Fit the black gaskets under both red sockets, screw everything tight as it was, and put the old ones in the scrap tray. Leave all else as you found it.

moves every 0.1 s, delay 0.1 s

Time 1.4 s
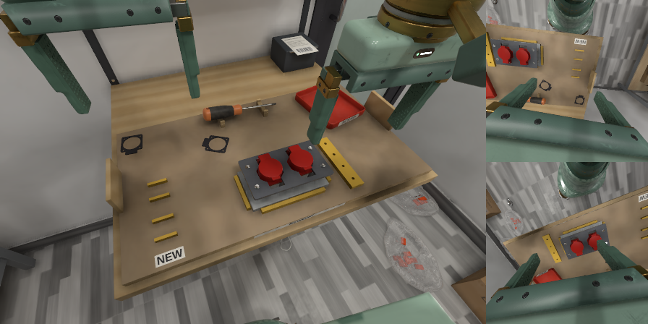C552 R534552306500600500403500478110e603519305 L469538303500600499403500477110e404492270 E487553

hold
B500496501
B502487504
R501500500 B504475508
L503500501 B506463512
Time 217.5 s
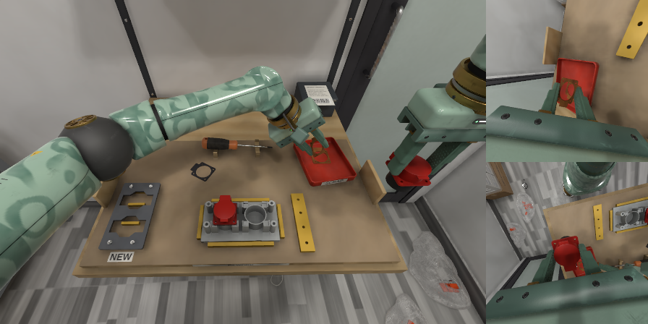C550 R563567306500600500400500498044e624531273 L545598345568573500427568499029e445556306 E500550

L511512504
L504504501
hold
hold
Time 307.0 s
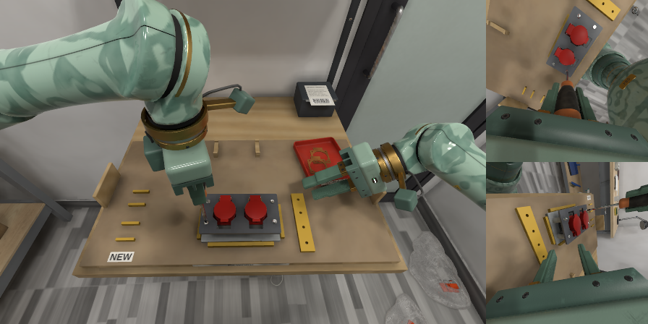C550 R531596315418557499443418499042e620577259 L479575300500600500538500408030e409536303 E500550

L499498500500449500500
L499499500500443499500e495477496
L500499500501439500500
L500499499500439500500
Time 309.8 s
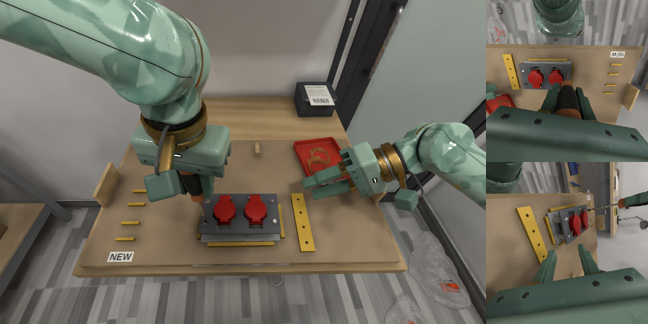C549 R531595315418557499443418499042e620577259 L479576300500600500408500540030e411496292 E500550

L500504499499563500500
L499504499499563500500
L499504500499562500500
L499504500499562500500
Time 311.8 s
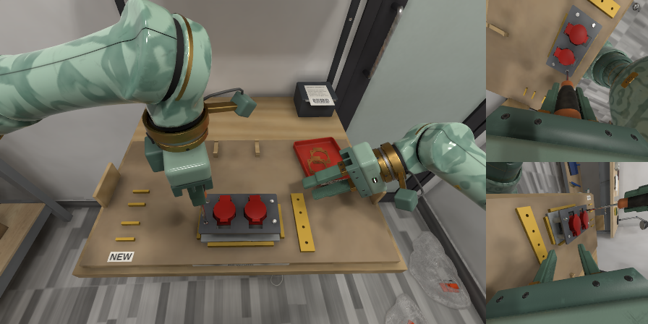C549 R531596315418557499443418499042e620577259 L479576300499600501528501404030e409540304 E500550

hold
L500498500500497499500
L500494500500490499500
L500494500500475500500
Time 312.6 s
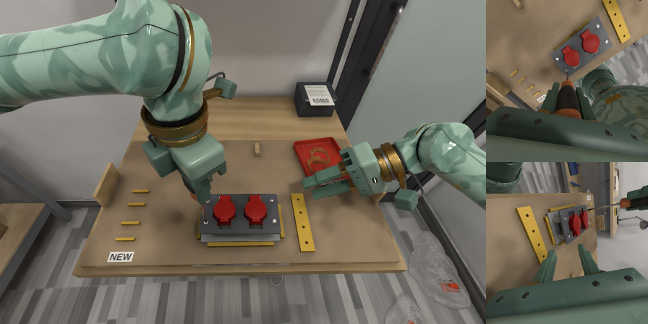C549 R531596315418557499443418499042e620576259 L479574300499600500580500441030e407530302 E500550

L500499499501440500500
L500499500500440500500
L500499500500439500500e500477495
L499499500500439500500
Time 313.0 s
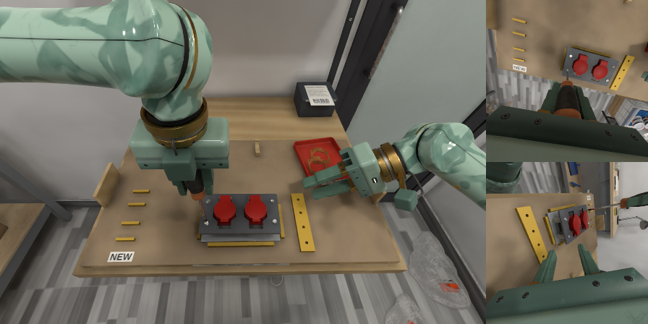C549 R531596315418557499443418499042e619577259 L479575300499600500599501514030e406521301 E500550

L500499499500439499500
L500499499500439499500
L500499499500440500500
L500499500500440500500
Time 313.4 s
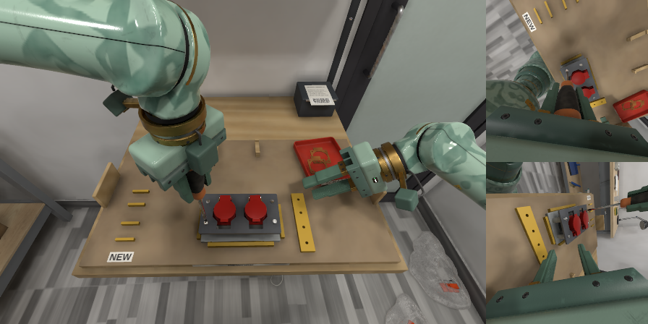C549 R531595315418557499443418499042e620576259 L479574300500600499550500586030e406511298 E500550

L500499500500439500500
L500500499500439500500
L500499499500439500500
L500499499500439500500
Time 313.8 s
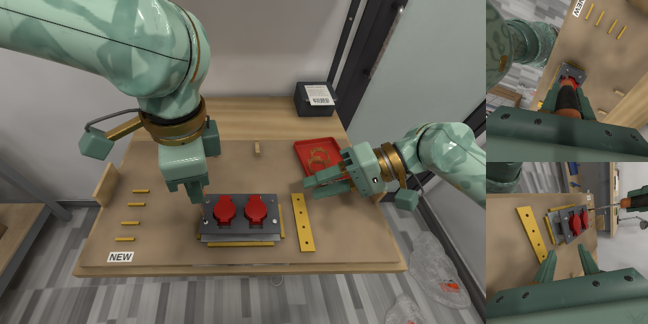C549 R531595315418557499443418499042e620576259 L479575300500600500454501589030e410497292 E500550

L500499500500440499500
L500499500501439499500
L499499499500439500500
L499501499500440500500e513481489
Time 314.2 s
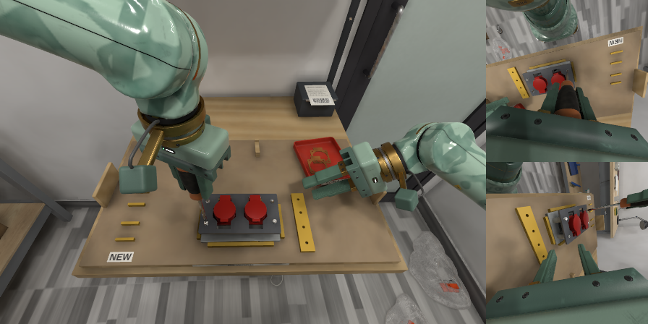C549 R531595315418557499443418499042e620576259 L479575300501600500402501520030e415487286 E500550

L500502500500443500500e506494497
L500505500500464500500
L500506500500490500500
L500504499500520500500
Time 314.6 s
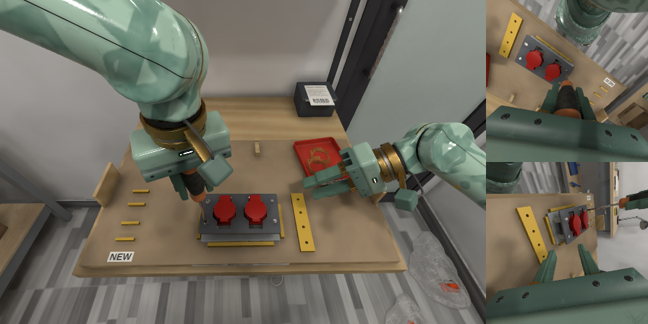C549 R531596315418557499443418499042e620577259 L479576300500600500409500458030e417485286 E500550

L500504499500542500500
L499504500500553500500
L499504500499555500500
L500504500499555500500
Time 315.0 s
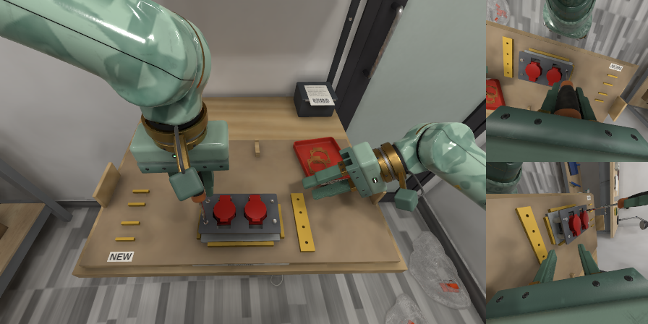C549 R531595315418557499443418499042e620577259 L479576300500600501400500504030e414491289 E500550

L500504500500555500500
L500504499500555500500
L499504500499555499500
L499504500499555500500
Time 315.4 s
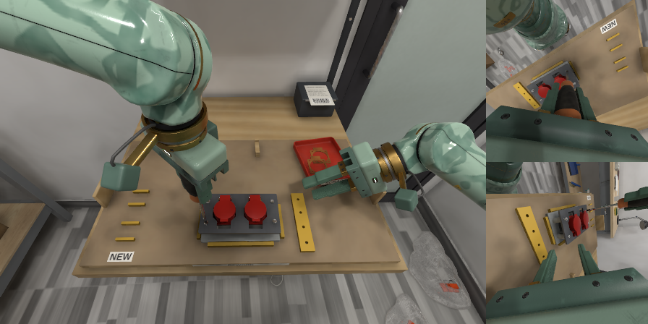C549 R531595315418557499443418499042e620576259 L479576300500600500432500573030e410500294 E500550

L500504500499555500500
L500504499500555500500
L500504499500551500500
L499504500499533499500
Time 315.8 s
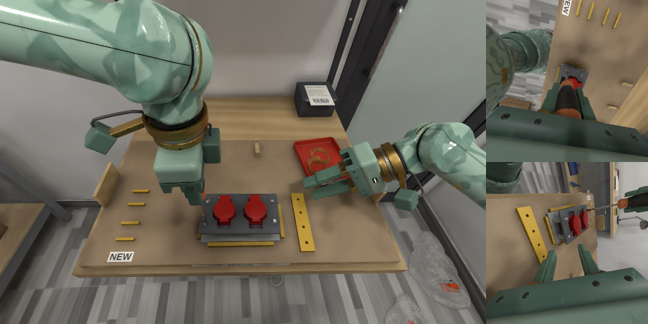C549 R531595315418557499443418499042e620576259 L479576300500600500504500600030e407509298 E500550

L499504500499514499500
hold
L500503499500501500500
Le501506502
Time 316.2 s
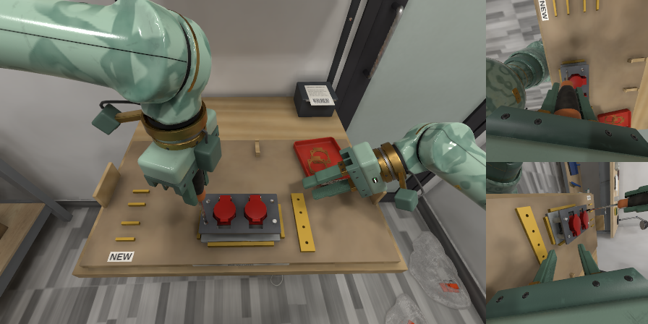C549 R531595315418557499443418499042e620577259 L479576300500600500532500595030e407513299 E500550

hold
hold
L500503499500523500500
L500503499500546500500
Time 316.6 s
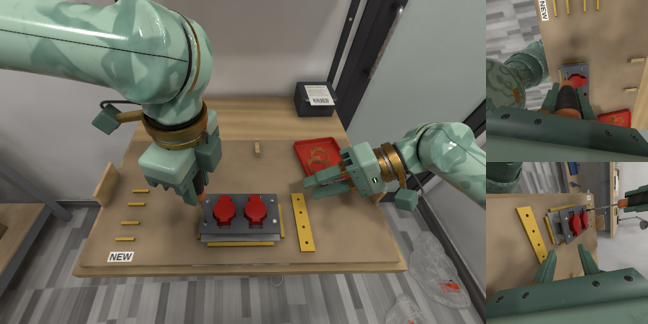C549 R531595315418557499443418499042e620576259 L479576300500600500532500595030e407514299 E500550

L500503500499556500500
L499503500499557500500
L499503500499557500500
L499503499499554500500
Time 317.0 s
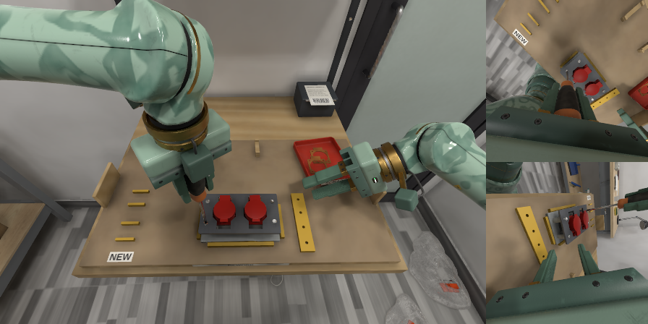C549 R531595315418557499443418499042e620576259 L479576300499600500591501542030e407523301 E500550

L500503499500536500500e499520503
hold
hold
R500500500
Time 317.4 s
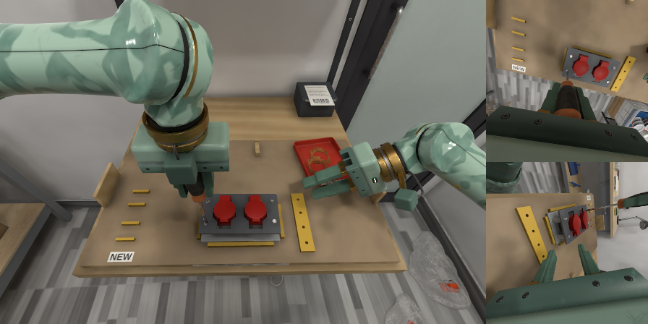C549 R531596315418557499443418499042e620577259 L479576300499600501600501503030e407528302 E500550

L500503500
L500502500499499499500
L499500500499496499500
hold
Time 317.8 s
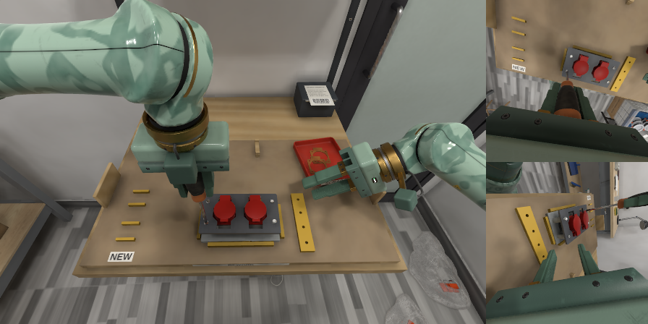C549 R531596315418557499443418499042e620577259 L479576300499600500600501505030e407528302 E500550

L500500499500499500500
L500497499500498500500
L501493499500493500500
L503487500500474500500
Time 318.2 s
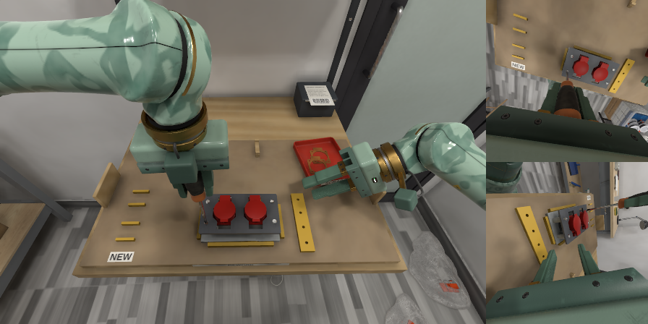C549 R531596315418557499443418499042e619577259 L479576300500600500600500510030e407527302 E500550

L506483500500454500500
L512485500500443500500
L517490500500440500500
L522494500500441499500
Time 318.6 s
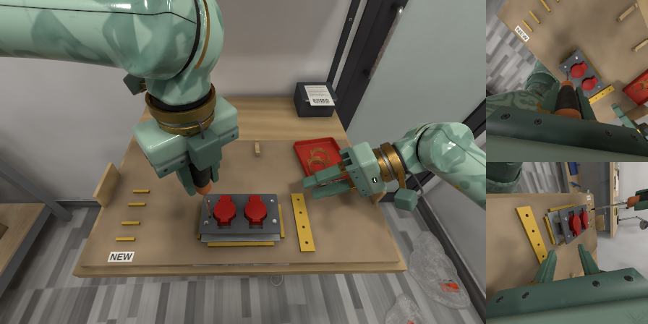C549 R531596315418557499443418499042e620577259 L482570300499600499572501570030e409515300 E500550

L525495500501441499500e525471496
L528496500501440500500e530471495
L530497500500440500500
L530497500500441499500
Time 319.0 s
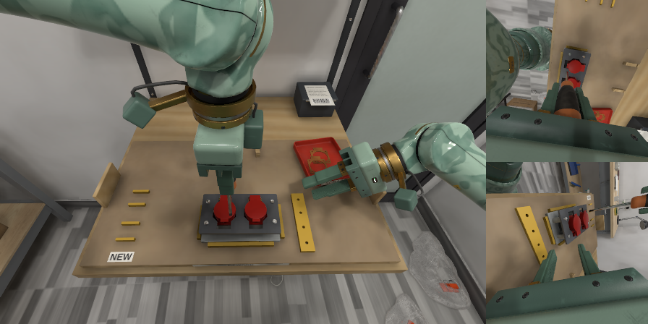C549 R531596315418557499443418499042e620576259 L493568300499600499493500600030e420502298 E500550

L529498500501441499500
L528499500501441499500
L527500500501441499500
L523501500500441499500e530483485
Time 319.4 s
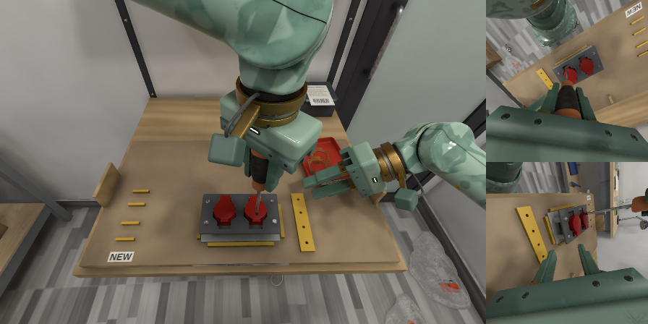C549 R531595315418557499443418499042e620576259 L507568300500600500413500550030e440488291 E500550

L519504500500441499500e522494493
L513509500500441499500e515504501
L508513500500444499500e511507504
L504509500501464500500e506505503
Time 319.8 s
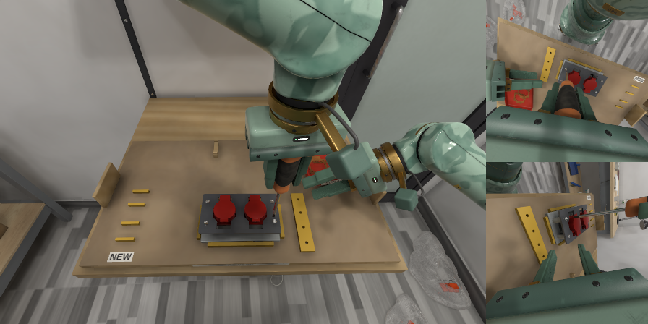C549 R531595315418557499443418499042e620576259 L513571301500600500403500476030e447486290 E500550

L501503499501487500500e502502501
hold
hold
hold
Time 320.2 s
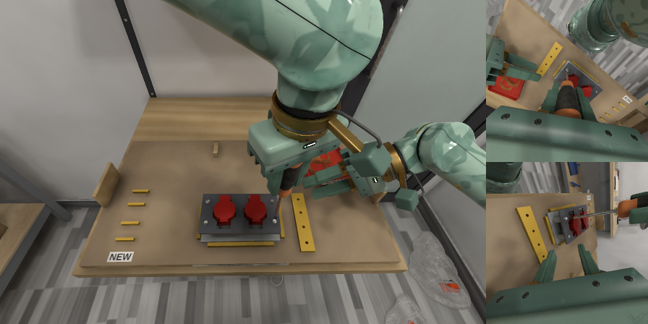C549 R531595315418557499443418499042e620576259 L514573300500600501410501456030e448488290 E500550

hold
L500503499
L500507498
L500509499
L500508499500503500500
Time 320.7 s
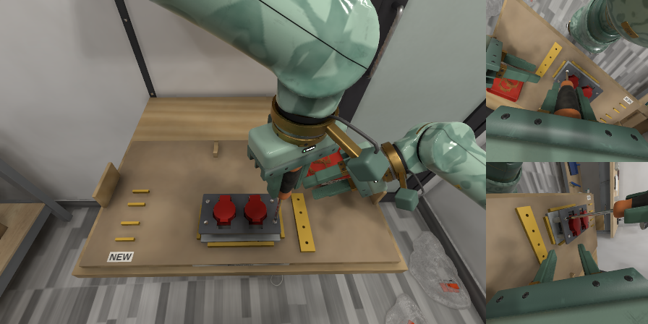C549 R531595315418557499443418499042e620576259 L514575300500600501410500457030e449488291 E500550

L500505499500523500500
L500504499500545500500
L500504500499557500500
L500504500498560500500
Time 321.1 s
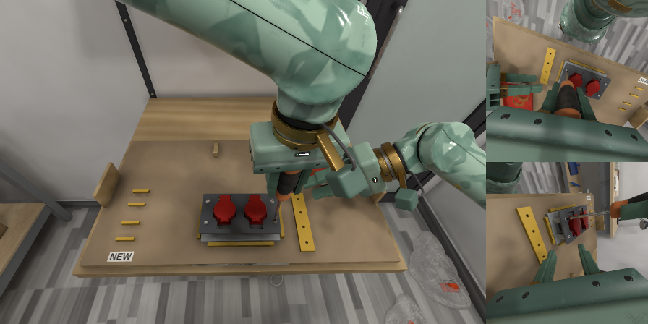C549 R531595315418557499443418499042e620576259 L514575300500600501400500498030e447492294 E500550

L500504500499561500500
L500504499499562500500
L500504499499562500500
L500504499499562500500
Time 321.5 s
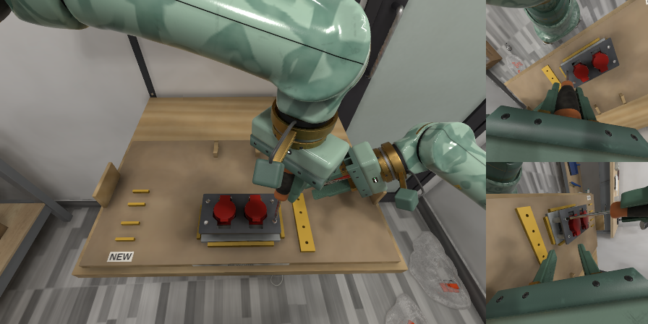C549 R531595315418557499443418499042e620576259 L514575300500600501444499583030e443507303 E500550

L500504499499562500500
L500504500498562500500
L500504500498562500500
L500504499499561500500
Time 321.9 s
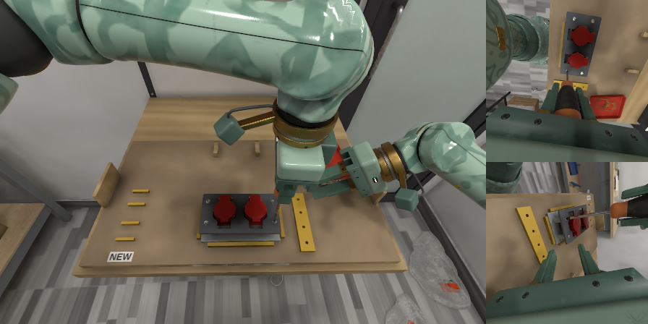C549 R531595315418557499443418499042e620576259 L514575300500600500519500598030e442516306 E500550

L500504499499561500500e501535506
L500504499499562500500
L499504499499562500500
L499504499499562500500
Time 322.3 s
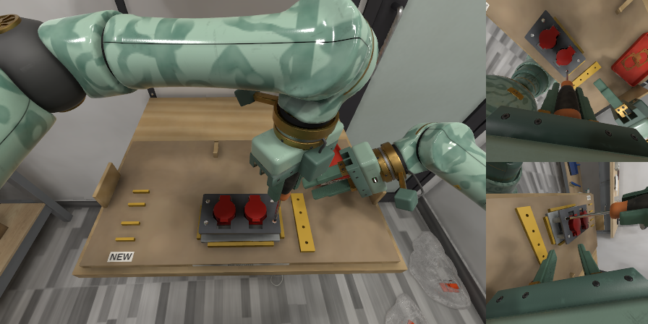C549 R531596315418557499443418499042e619577259 L514575300499600500593501537030e443530308 E500550

L500504499498562500500e504534501
L500504499498562500500e506534499
L500504499499562500500e504524499
L500504499499562500500e501514499
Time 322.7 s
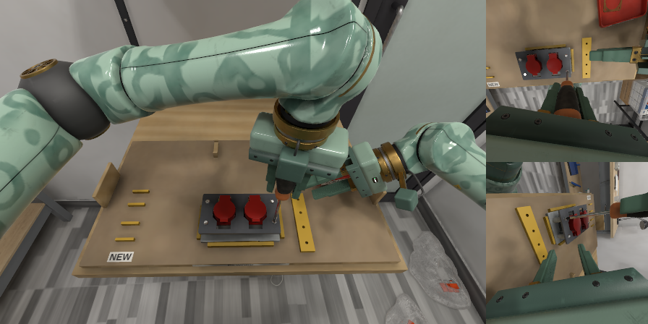C550 R531595315418557499443418499042e619577259 L514575300499600500592501461030e445539308 E500550

L500504499499561500500e500507500
L500504500498557500500e499505500
L500504500498537500500e499505500
L500504499499515500500
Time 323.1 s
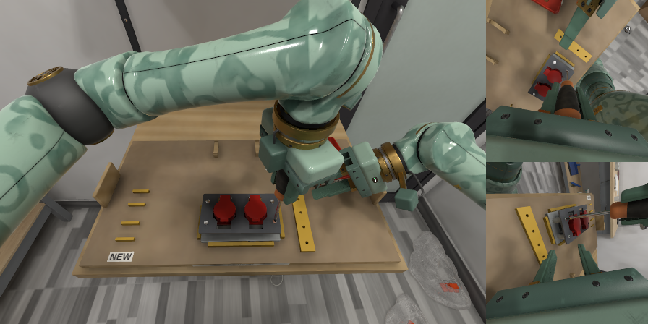C549 R531595315418557499443418499042e620576259 L514575300499600501533501406030e445541308 E500550

hold
hold
L500499500499497499500
L500495499499490499500
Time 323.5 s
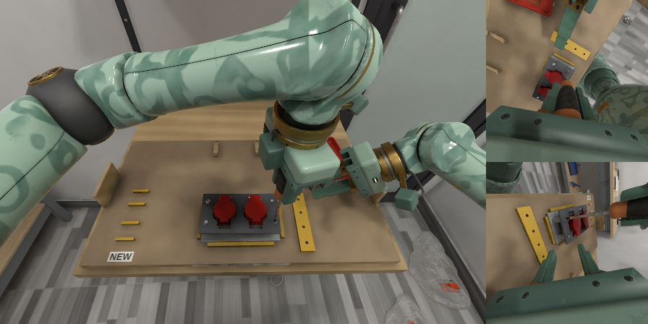C549 R531595315418557499443418499042e620576259 L514575300499600501529501404030e445540308 E500550

L500494499499475499500
L500496499500460500500
L500498500500449500500
L500499500500442500500e495475499
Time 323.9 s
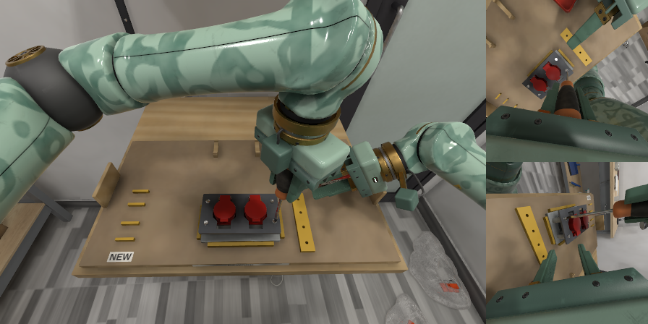C549 R531595315418557499443418499042e620576259 L514574300499600500566500425030e444535308 E500550

L499499500500440500500
L499499500501439500500
L500499500501439500500
L500499499500439499500
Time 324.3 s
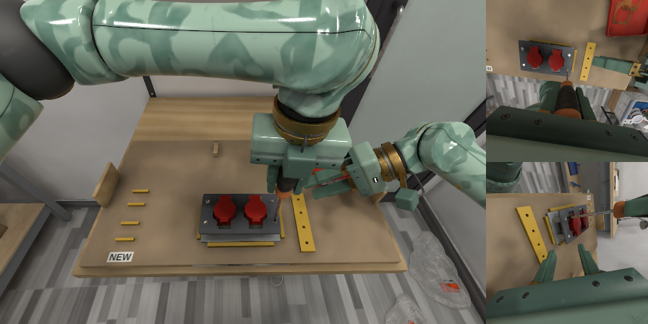C549 R531595315418557499443418499042e620576259 L514574300499600500600501503030e442523307 E500550

L500499500500439499500e499475494
L499499500500440500500
L499499499500440500500
L500499499500439500500
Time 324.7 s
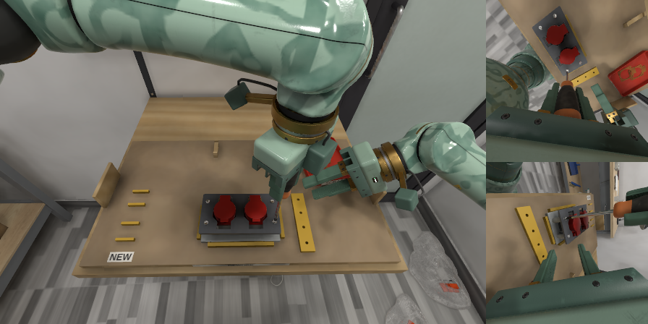C549 R531595315418557499443418499042e620576259 L514574300500600499560501580030e442512304 E500550

L500499499500439500500
L500499500500439500500
L500499500500439499500
L500499500501440499500
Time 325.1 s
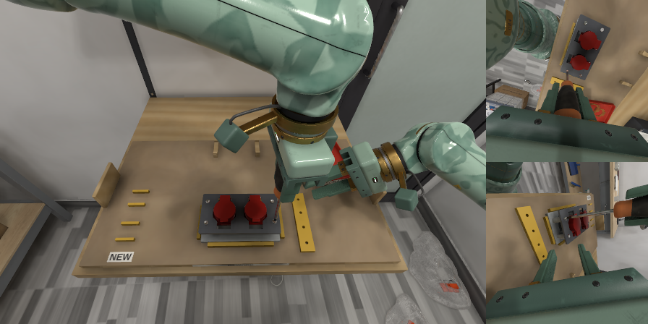C549 R531595315418557499443418499042e620576259 L514574300500600499475501597030e444500299 E500550

L499499499500439500500
L499499499500440500500
L500499500500439500500e507487489
L500500499500439499500e503495496
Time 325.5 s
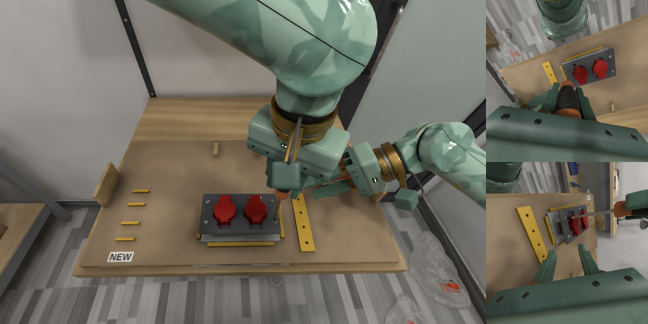C549 R531595315418557499443418499042e619576259 L514574300500600500405500531030e448488291 E500550

L499501500500440499500e501499499
L499502500500444500500e501501501
L500505499500464500500e501504503
L500506499500490500500e501506504
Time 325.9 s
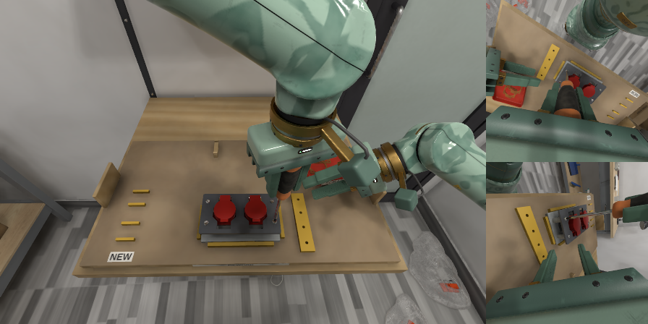C549 R531596315418557499443418499042e620577259 L514575300500600500408500461030e449488291 E500550

L500505499500521500500
L500504499500545500500
L500504500499557500500
L500504500499561500500
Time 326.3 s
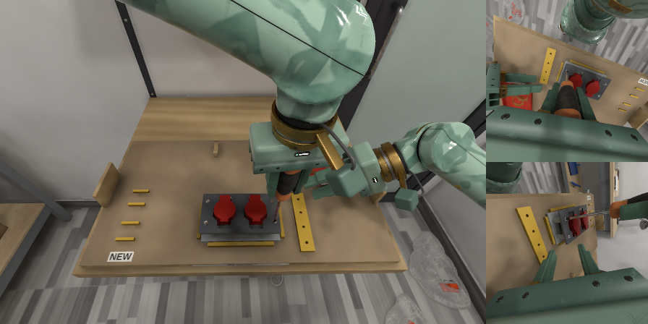C549 R531595315418557499443418499042e620576259 L514576300500600501400500498030e447492294 E500550

L500504500499562500500
L500504499499563500500
L500504499499563500500
L500504499499562500500
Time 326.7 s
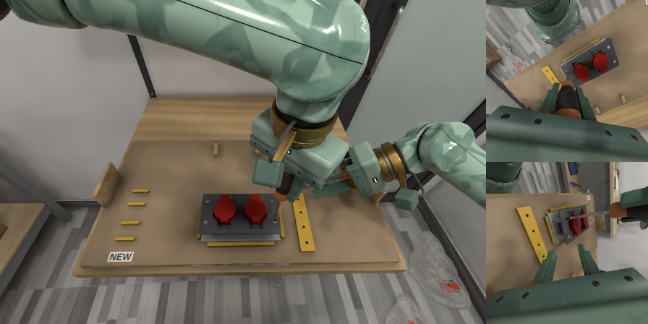C549 R531595315418557499443418499042e620576259 L514575300500600500444500583030e443507303 E500550

L500504499499562500500
L500504499499563500500
L500504499499562500500
L500504499498562500500
